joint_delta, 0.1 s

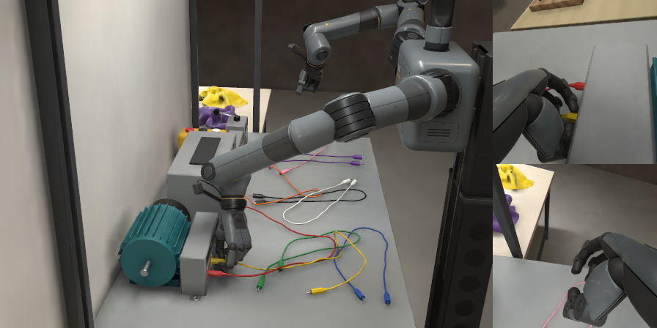R joints 99 121 -110 123 -114 81 -41, 411 -471 203, 36 5 -93, -29 -94 -17, 10, tips 17 28 108, 26 64 109, 6 44 75, -13 40 67. L joints 77 66 -104 73 -101 74 -18, 573 411 36, 34 2 -94, 58 -79 19, 1, tips 9 -34 106, 25 -58 109, 6 -45 64, -14 -42 57. Torso joints 727. Base. Camera 388 1640 847, 9 -91 -40, -99 -11 1

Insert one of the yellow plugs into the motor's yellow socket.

R500499500500500500500499t500500500i500500500m500500500r500501499 L500499500498500500500512t507508502i501492499m500500506r500503506 B500500500
